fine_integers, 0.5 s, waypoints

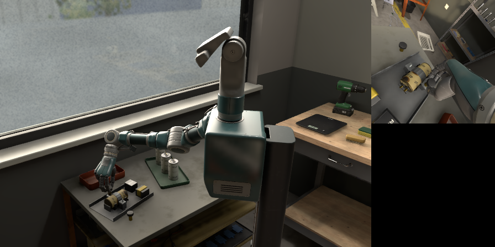R 573 -329 896, -1 -1 -100, 17 99 -1, 22, tips 16 28 124, 24 65 126, 6 65 125, -10 43 56, -22 42 51. Base. Camera 31 973 1800, 14 -91 -39, -99 -16 1
57347,-32902,89590,-2645,-31230,102,2152,1574,2820,12395,2422,6450,12550,574,6495,12521,-1043,4253,5596,-2200,4238,5080,0,0,0

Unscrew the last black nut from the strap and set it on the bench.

57398,-32895,89911,-9097,-30076,155,3173,1563,2391,12393,2429,7059,12555,577,7055,12538,-1017,4237,5600,-2157,4239,5067,-1,-2,-1
